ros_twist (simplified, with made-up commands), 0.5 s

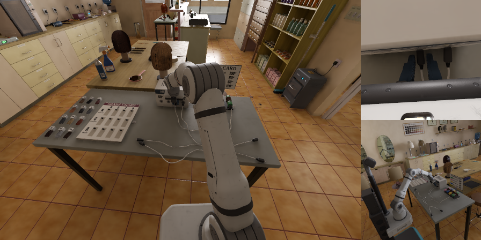R 745 157 58, 40 -6 -92, -14 -99 0, 21. Base. Camera 6 148 609, 72 -2 -69, -3 -100 0

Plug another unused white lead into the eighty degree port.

twist: {linear: {x: -0.006, y: 0.001, z: 0.008}, angular: {x: 0.00, y: 0.00, z: 0.00}}
gripper: {position: 0.029}
cmd_vel: {linear: {x: 0.000, y: 0.000}, angular: {z: 0.000}}
